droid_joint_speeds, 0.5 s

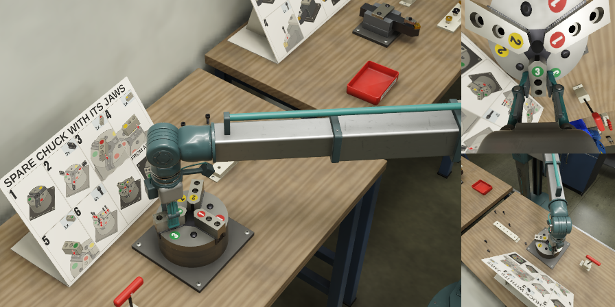R joints 49 90 229 220 -1 -89 -19, 646 -689 124, -1 -1 -100, 50 87 -1, 29. Torso joints 687. Base. Camera 1376 56 1390, -55 -43 -72, -61 79 -1

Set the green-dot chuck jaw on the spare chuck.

[0.00, 0.00, 0.001, 0.001, 0.01, 0.00, 0.00, 0.56, 0.000, 0.000, 0.000, 0.000]
